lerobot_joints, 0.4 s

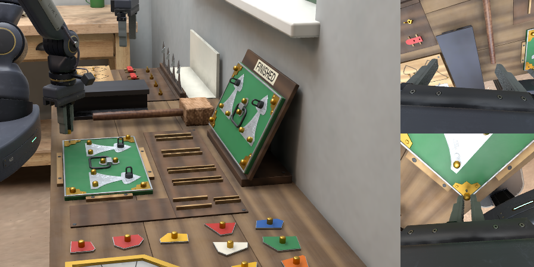R joints -67 55 -4 106 -9 37 93, 231 152 46, 0 0 -100, -36 -93 0, 12. L joints 16 2 -15 100 -18 68 -26, 330 451 228, 0 0 -100, 0 -100 0, 110. Torso joints 503. Base. Camera 775 -1411 590, -12 94 -32, 99 13 1
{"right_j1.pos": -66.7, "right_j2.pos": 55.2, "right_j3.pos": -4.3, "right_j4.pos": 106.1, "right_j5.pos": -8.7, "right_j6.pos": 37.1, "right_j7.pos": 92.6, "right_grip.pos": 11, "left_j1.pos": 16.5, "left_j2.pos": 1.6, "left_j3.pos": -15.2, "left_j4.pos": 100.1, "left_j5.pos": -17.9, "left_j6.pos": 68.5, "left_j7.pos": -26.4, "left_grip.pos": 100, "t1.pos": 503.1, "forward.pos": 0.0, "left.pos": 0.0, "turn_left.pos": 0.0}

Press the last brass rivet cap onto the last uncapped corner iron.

{"right_j1.pos": -66.4, "right_j2.pos": 57.8, "right_j3.pos": -4.6, "right_j4.pos": 106.0, "right_j5.pos": -8.9, "right_j6.pos": 34.5, "right_j7.pos": 92.6, "right_grip.pos": 0, "left_j1.pos": 16.5, "left_j2.pos": 1.6, "left_j3.pos": -15.2, "left_j4.pos": 100.2, "left_j5.pos": -17.9, "left_j6.pos": 68.5, "left_j7.pos": -26.4, "left_grip.pos": 100, "t1.pos": 503.1, "forward.pos": -0.1, "left.pos": 0.0, "turn_left.pos": 0.0}
